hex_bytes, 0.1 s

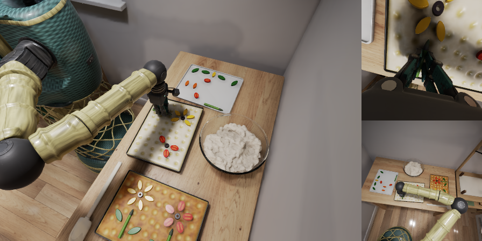R -113 755 566, 0 100 0, -34 1 -94, 11. Camera 802, -3 83 56, 100 4 0

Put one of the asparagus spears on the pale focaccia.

80180280B800800800EB6
